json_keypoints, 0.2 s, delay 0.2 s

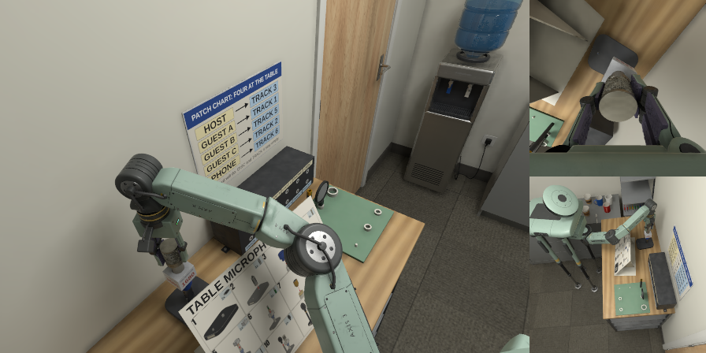R 776 89 225, 0 0 -100, 69 72 0, 41. Base. Camera 266 166 828, 62 -45 -64, -62 -78 -6
{"arm": {"points": [776.1, 89.7, 344.9, 755.2, 67.1, 225.0, 797.3, 111.2, 224.8]}, "base": [0.0, 0.0, 0.000]}

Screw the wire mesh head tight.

{"arm": {"points": [776.8, 89.7, 345.0, 749.8, 90.2, 225.1, 803.2, 88.3, 225.0]}}
